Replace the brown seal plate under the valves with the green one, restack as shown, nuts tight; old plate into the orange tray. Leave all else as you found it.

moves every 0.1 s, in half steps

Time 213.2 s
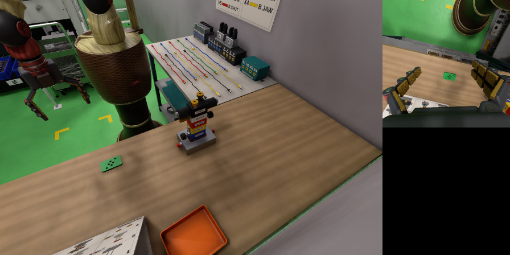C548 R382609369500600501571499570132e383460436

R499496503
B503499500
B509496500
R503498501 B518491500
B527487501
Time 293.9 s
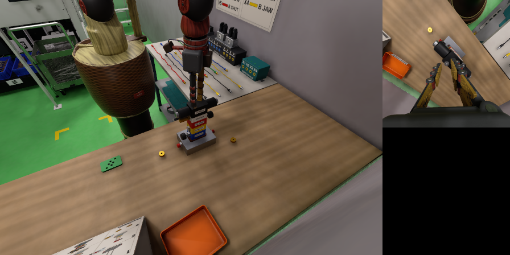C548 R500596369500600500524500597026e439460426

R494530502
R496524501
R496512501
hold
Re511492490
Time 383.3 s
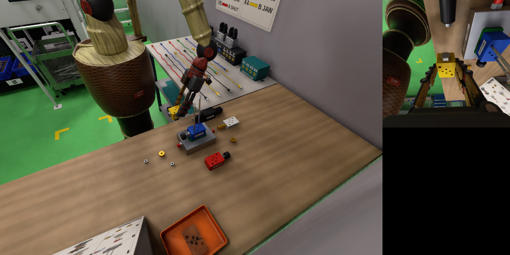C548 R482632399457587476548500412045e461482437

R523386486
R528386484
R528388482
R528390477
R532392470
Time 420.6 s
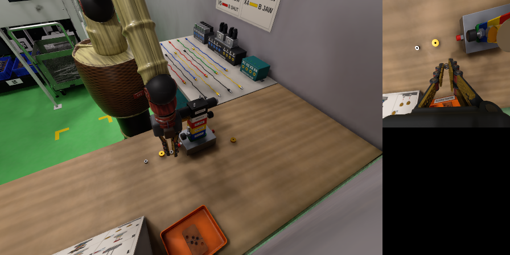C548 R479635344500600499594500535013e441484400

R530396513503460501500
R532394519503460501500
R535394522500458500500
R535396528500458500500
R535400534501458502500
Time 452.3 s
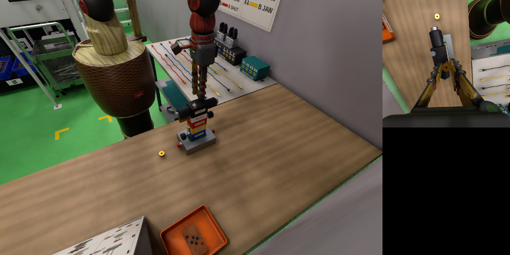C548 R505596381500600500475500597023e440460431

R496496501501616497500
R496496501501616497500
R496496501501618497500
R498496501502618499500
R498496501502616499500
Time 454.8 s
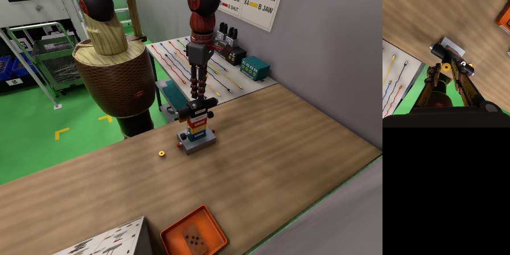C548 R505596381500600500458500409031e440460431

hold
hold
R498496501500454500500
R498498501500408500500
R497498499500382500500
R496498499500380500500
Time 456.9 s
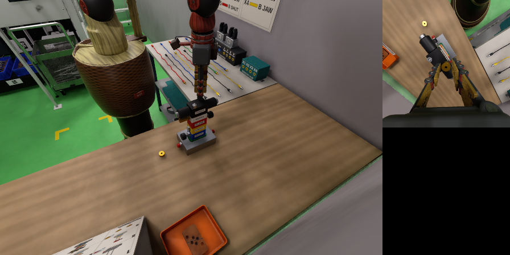C548 R505596381500600500495500600031e440460431

R496498499498380501500
R496498501498380501500
R496496501500380500500
R498496501500380500500
R497496499500382500500
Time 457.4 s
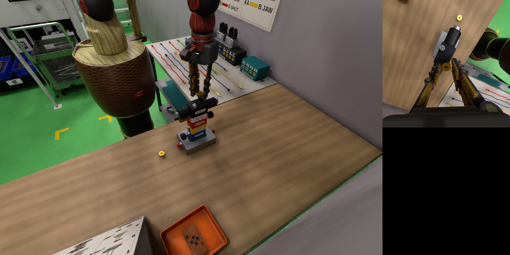C548 R505596381500600500411500546031e440460431

R496498499498380501500
R496496501498380501482
R496496501500380500500
R498496501500388500500
R497498499500426500500
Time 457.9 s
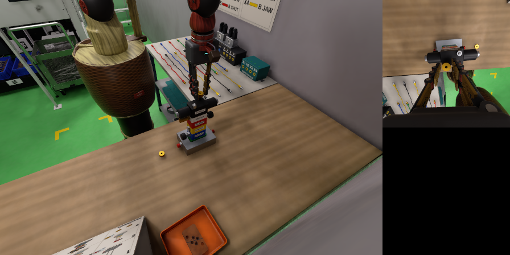C548 R505596381500600500415500448030e441460431

hold
hold
hold
hold
hold
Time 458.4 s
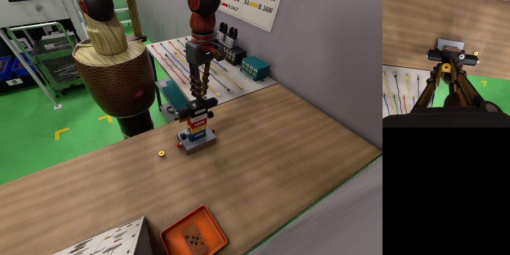C548 R505596381500600500422500437024e441460431

R496496499499544498500
R496496499499588498500
R496496499501614497500
R496496499502616499500
R496496499502616499500
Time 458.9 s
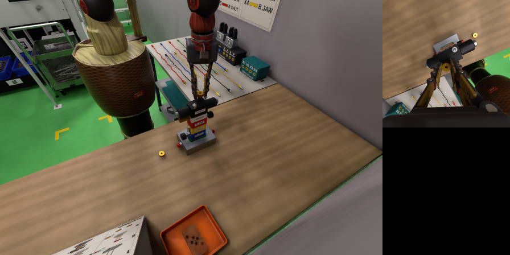C548 R505596381500600500400500500023e440460431

R496496501502616499500
R496496501502616499500
R496496501499618498500
R496496501499618498500
R496496501501616497500
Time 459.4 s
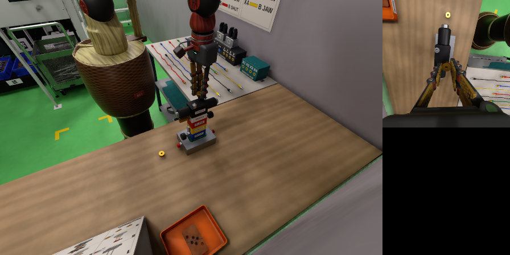C548 R505596381500600500448500585023e440460431

R496496501501616497500
R496496501502616499500
R496496501502616499500
R496496501502616499500
R496496501502616499500
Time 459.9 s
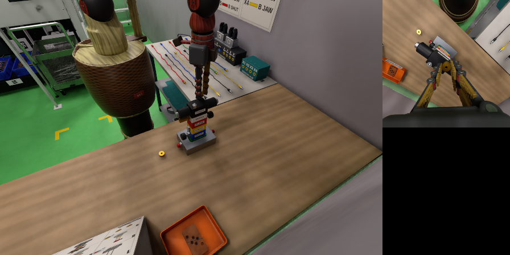C548 R505596381500600500544500590023e440460431

R496496501502616499500
R496496501501616497500
R496496501501618497500
R496496501501618497500
R498496501501616497500
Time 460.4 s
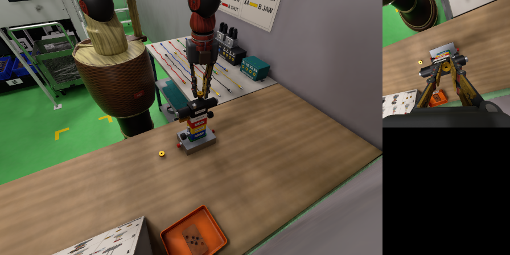C548 R505597381499600499599501510023e441460431

R498496501501616497500
R498496501501616497500
R498496501501616497500
R498494501501616497500
R498494501499616498500
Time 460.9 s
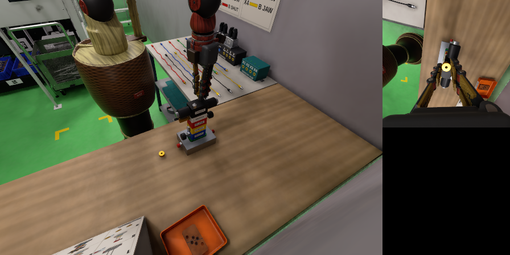C548 R505597381499600500562501422023e441460431

R498494501499616498500
R498494501499616498500
R498494501499612498510
R498494501499592498508
R497494499499564498500
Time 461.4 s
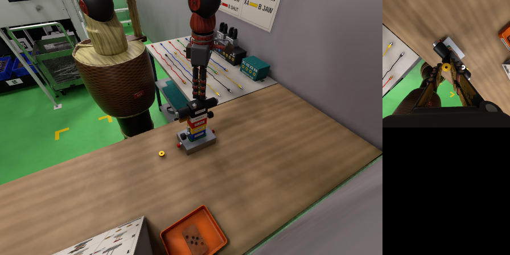C548 R505597381499600500472500404023e441460431

R496494499499534498500
hold
R496496501
hold
hold
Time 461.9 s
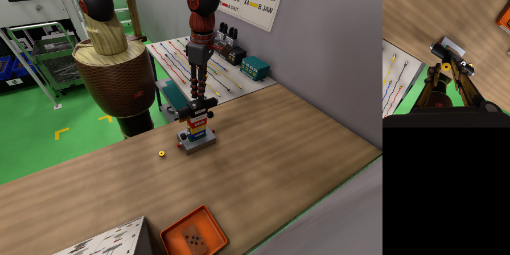C548 R505596381500600500458500409031e440460431

hold
hold
R496496499500454500500
R496496499500408500500
R497496499498382501500
R498498501498380501500
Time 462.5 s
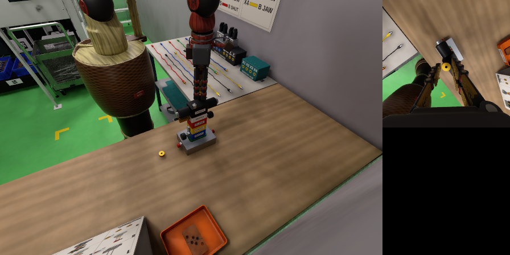C548 R505596381500600500507500400031e440460431

R498498501500380500500
R496498501500380500500
R496496499500382500500
R496496499500380500500
R497496499500380500500
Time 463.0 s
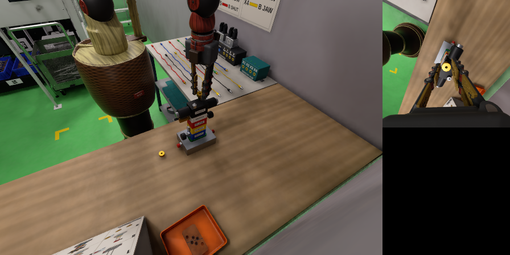C548 R505596381500600500590500456031e440460431

R498496501498380501500
R496496501498380501500
R496496501500380500500
R496498499500380500500
R497498499500382500500
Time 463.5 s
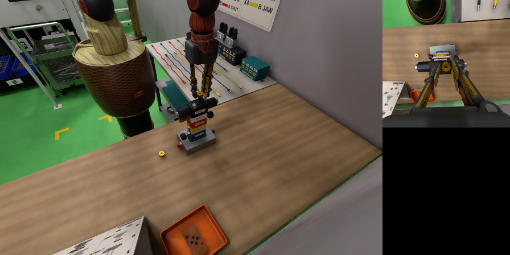C548 R505596381500600500583500555031e440460431

R496498499498382501500
R498496501498380501500
R496496501498380501500
R498496501500380500500
R496496499500380500500
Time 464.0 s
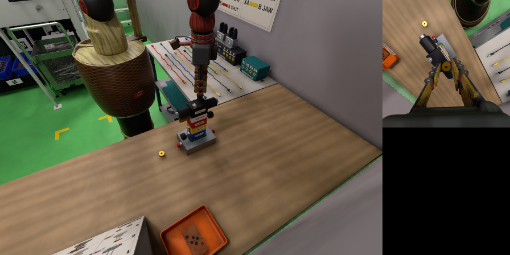C548 R505596381500600500495500600031e440460431

R497496499500380500500
R496496499498380501500
R498498501498380501500
R496498501498380501500
R498496501500380500500
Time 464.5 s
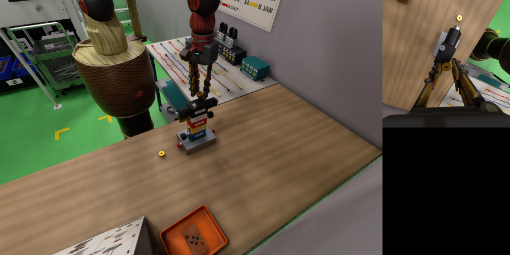C548 R505596381500600500411500546031e441460431

R496496501500382500500
R497496499500382500482
R496498499500380500500
R498496501500388500500
R496496501500426500500
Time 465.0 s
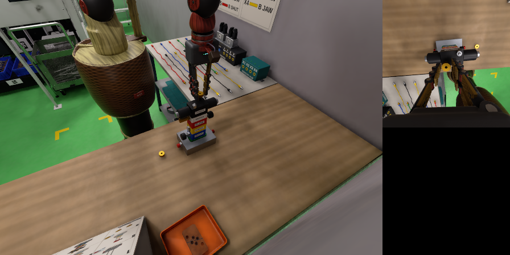C548 R505596381500600500414500448028e441460431

hold
R496496499499494498500
hold
hold
hold
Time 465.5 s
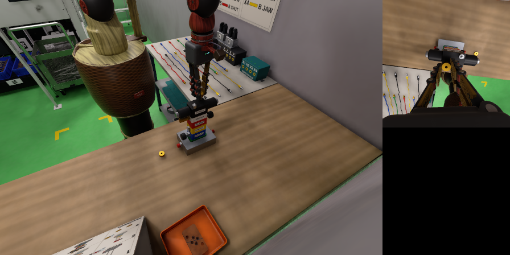C548 R505596381500600500422500437024e440460431

hold
R497496499500546500500
R497496499500590500500
R497496499500616500500
R496496499502616499500
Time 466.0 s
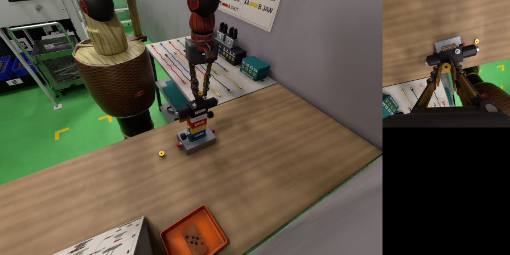C548 R505596381500600500402500481023e440460431

R496496499502616499500
R496496499502616499500
R496496501500616500500
R496496501500616500500
R496496501502616499500
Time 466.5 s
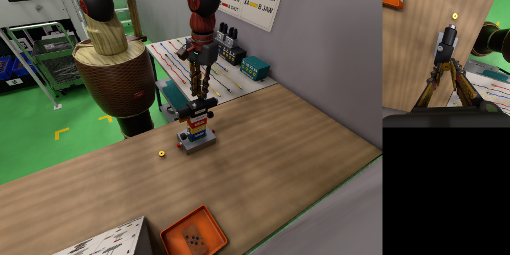C548 R505596381500600500432500573023e440460431

R496496501501616497500
R496496501501618497500
R496496501500618500500
R496496501500616500500
R496496501502616499500
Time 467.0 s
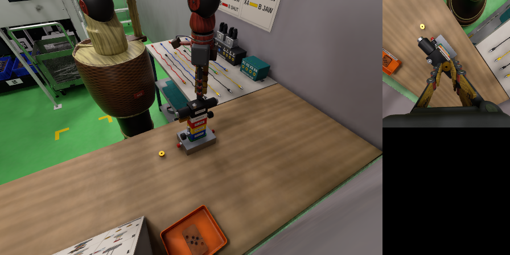C548 R505596381500600500526500597023e440460431

R496496501501616497500
R496496501501616497500
R496496501501616497500
R496496501502618499500
R496496501501618497500
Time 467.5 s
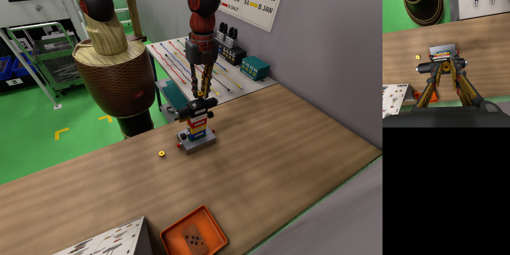C548 R505597381499600499596501530023e441460431

R496496501501616497500
R498496501501616497500
R498496501501616497500
R498494501501616497500
R498494501501616497500
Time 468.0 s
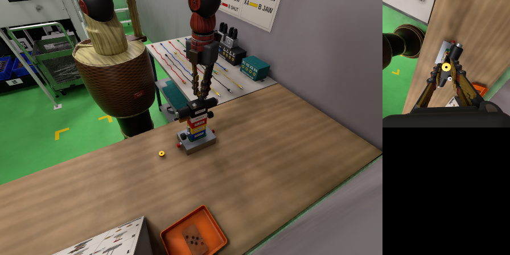C548 R505597381499600500576501435023e441460431

R498494501501616497500
R498494501499618498500
R498494501499618498500
R498494501499612498510
R498494501499590498508
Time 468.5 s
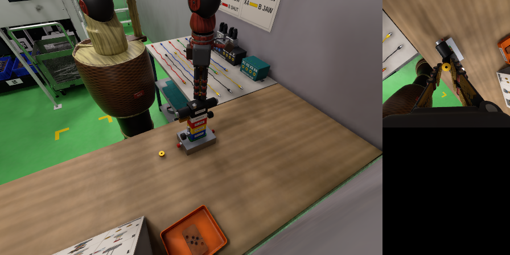C548 R505597381499600500486500401023e441460431

R497494499499564498500
R496494499499534498500
hold
R496498501
R498498501500500500500
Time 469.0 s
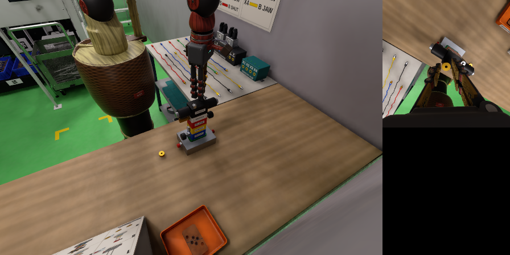C548 R505596381500600500457500410031e440460431

hold
hold
hold
R496498499500454500500
R496498499500410500500
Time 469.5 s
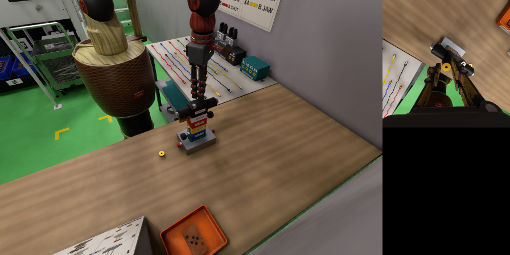C548 R505596381500600500466500406031e441460431

R496496499500386500500
R496496501500384500500
R496496501498382501500
R496498501498382501500
R498496501500384500500
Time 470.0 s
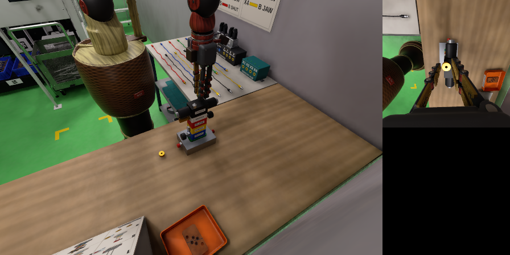C548 R505596381500600500561500421031e440460431

R497496499500384500500
R497496499500384500500
R496498499500384500500
R496496501500384500500
R496496501498384501500
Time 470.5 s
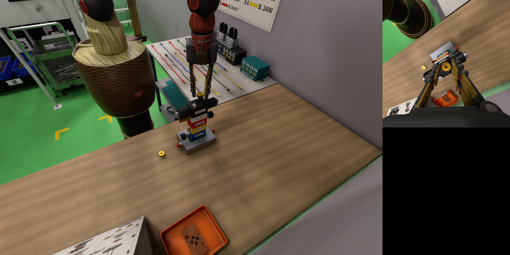C548 R505596381500600500600500509031e440460431

R498496501498384501500
R497498499500384500500
R497498499500384500500
R496498499500382500500
R496496501498382501500
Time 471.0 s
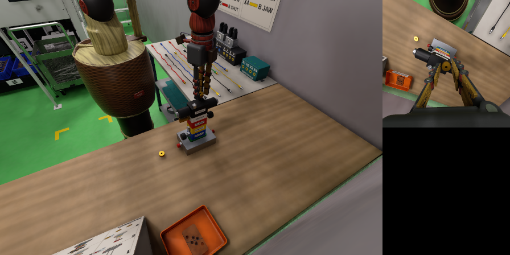C548 R505596381500600500545500589031e440460431

R496496501498384501500
R498496501498384501500
R497496499500384500500
R497496499500384500500
R496496499500384500483
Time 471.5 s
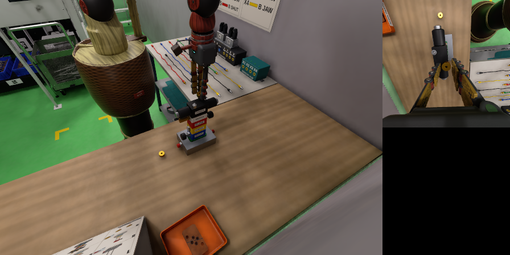C548 R505596381500600500448500585031e440460431

R496498501498384501500
R496496501498390501500
R498496501500428500500
R498496501500470500500
hold
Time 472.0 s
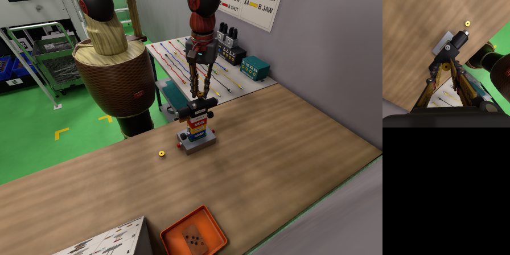C548 R505596381500600500404500529024e441460431

hold
hold
hold
R496498499502544499500
R496498499502588499500
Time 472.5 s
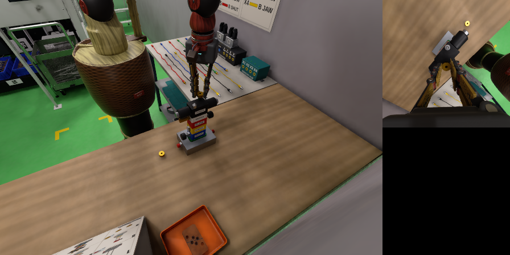C548 R505596381500600500407500538023e441460431

R496498499502612499500
R496498501500612500500
R496496501500612500500
R496496501499614498500
R496496501499614498500
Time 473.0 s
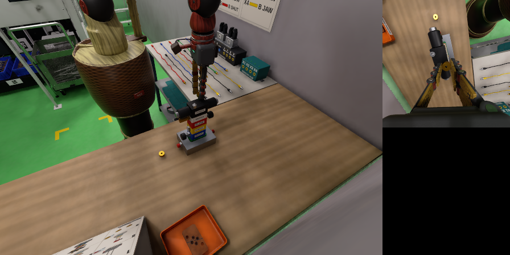C548 R505596381500600500479500598023e440460431

R496496501501614497500
R496496501501614497500
R496496501502614499500
R496496501502614499500
R496496501502612499500
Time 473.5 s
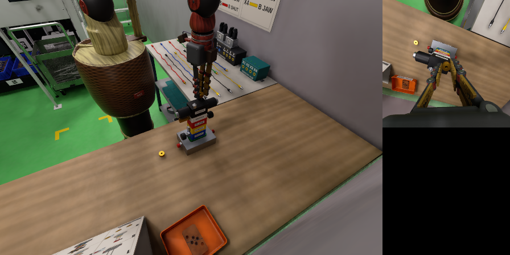C548 R505596381500600500570500571023e440460431

R496496501501612497500
R496496501501614497500
R496496501501616497500
R498496501502616499500
R498496501502614499500
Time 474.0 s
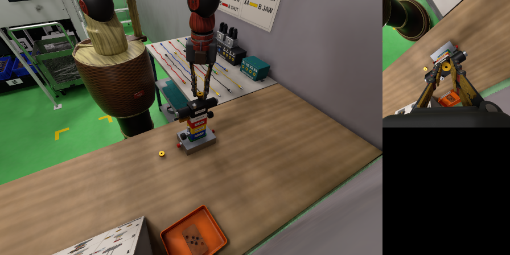C548 R505596381500600500598500481023e440460431

R498496501501614497500
R497496499499616498500
R497496499500618500500
R496496499502616499500
R496496501501608497500
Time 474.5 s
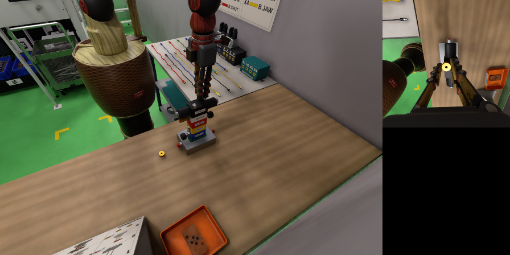C548 R505596381500600501540501408024e441460431

R496496499499574498500
hold
hold
hold
R496496499500500500510
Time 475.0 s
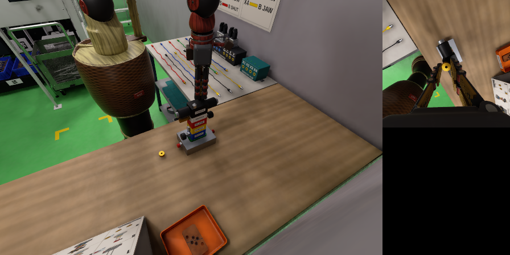C548 R505596381500600500508500400023e440460431

R496496499500500500500
hold
hold
R498496501
hold
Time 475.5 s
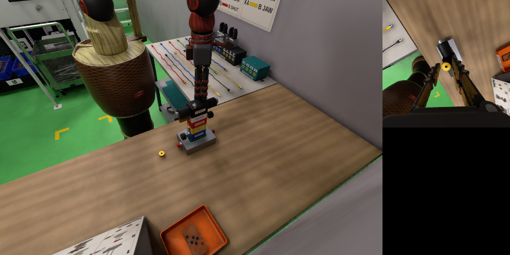C548 R505596381500600500508500400034e440460431

R498488501
R496472499
R487456500500496500500
R472452504500488500500
R445468506500478500500
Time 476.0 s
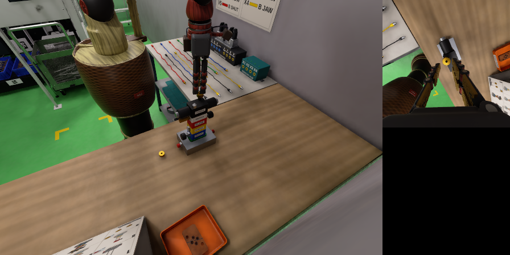C548 R502589381500600500513500401034e436457433

R412496509500468500500
R394524505500462500500
R392548501500460500500
R403566494501460502500
R415582487499460503500
